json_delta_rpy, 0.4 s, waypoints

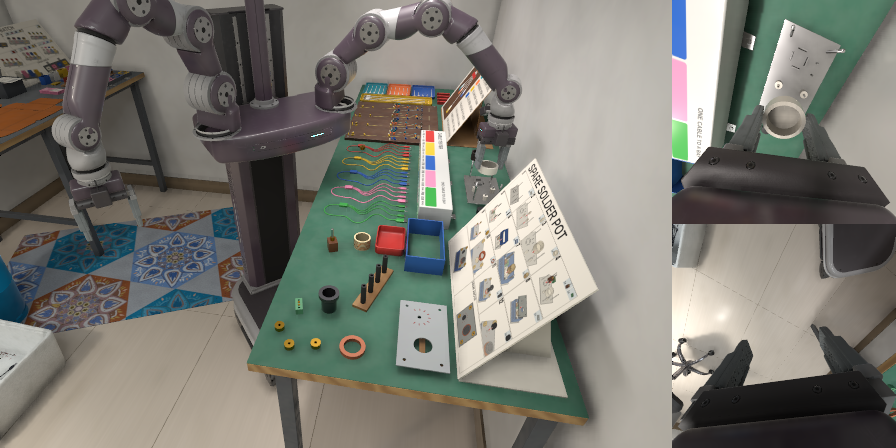R 239 -499 940, 0 0 -100, 0 100 0, 94. L 426 502 916, -1 -1 -100, 51 86 -1, 56. Base. Camera 1131 -452 1482, -70 42 -58, 51 86 0

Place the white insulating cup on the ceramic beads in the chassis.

{"right": {"position": {"x": -0.2, "y": -1.2, "z": -0.6}}, "left": {"position": {"x": 1.3, "y": 8.7, "z": -51.1}, "rotation": {"roll": 0.6, "pitch": -0.2, "yaw": 0.0}, "grip": 0.57}, "base": {"forward": -0.1, "left": 0.1, "turn_left": 0.0}}
